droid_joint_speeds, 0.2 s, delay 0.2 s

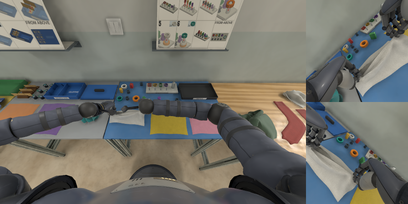R joints 59 13 -87 99 24 -79 79, 493 72 91, 0 5 -100, 98 18 1, 0, tips 18 46 121, 22 59 126, 4 57 125, -12 52 121, -27 54 109. L joints 58 67 -89 116 32 -46 63, 486 260 74, 0 -4 -100, -99 17 -1, 0, tips 12 -44 121, 20 -52 126, 4 -57 126, -13 -47 122, -28 -49 109. Torso joints 755. Base. Head 0 52. Camera 125 0 659, 62 0 -79, 0 -100 0

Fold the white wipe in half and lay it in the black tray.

[0.07, 0.01, 0.08, 0.10, 0.09, -0.12, -0.04, 1.00, 0.000, 0.000, 0.000, 0.000, 0.000, 0.000, 0.000, 0.000, 0.000, 0.000, 0.000, 0.000, 0.000, 0.000, 0.000, 0.11, 0.08, 0.07, 0.11, 0.21, -0.06, -0.10, 1.00, 0.000, 0.000, 0.000, 0.000, 0.000, 0.000, 0.000, 0.000, 0.000, 0.000, 0.000, 0.000, 0.000, 0.000, 0.000, 0.000, 0.000, 0.000, 0.00, 0.00, 0.00]
